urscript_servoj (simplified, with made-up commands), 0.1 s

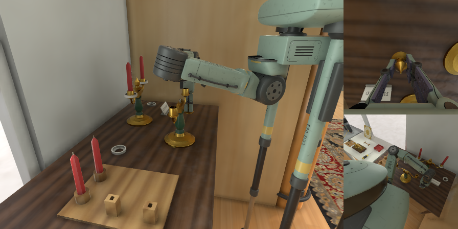R joints -19 105 85 130 -105 -84 -98, 469 -268 75, 0 0 -100, 22 97 0, 26. Torso joints 612. Base. Camera 567 716 440, -1 -92 -38, -100 1 0
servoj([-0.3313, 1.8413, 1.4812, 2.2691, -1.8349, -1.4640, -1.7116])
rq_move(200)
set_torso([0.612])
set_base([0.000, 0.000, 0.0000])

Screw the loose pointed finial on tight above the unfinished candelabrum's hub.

servoj([-0.3574, 1.8860, 1.3746, 2.2582, -1.9364, -1.5170, -1.8558])
rq_move(218)
set_torso([0.613])
